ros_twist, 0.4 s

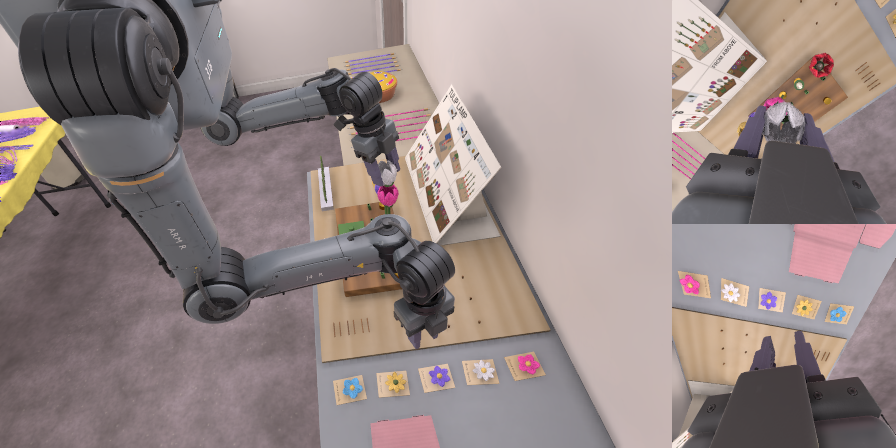R 360 -280 211, 0 -1 -100, -93 -37 0, 29. L 357 92 310, 19 -7 -98, -79 -60 -11, 48. Base. Camera 258 -642 928, -4 69 -72, 99 -8 -13

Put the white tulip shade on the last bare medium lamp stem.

right_twist: {linear: {x: 0.000, y: 0.000, z: 0.000}, angular: {x: 0.00, y: 0.00, z: 0.00}}
right_gripper: {position: 0.029}
left_twist: {linear: {x: 0.015, y: -0.082, z: -0.187}, angular: {x: 0.22, y: 0.42, z: -0.29}}
left_gripper: {position: 0.046}
cmd_vel: {linear: {x: 0.000, y: 0.000}, angular: {z: 0.000}}
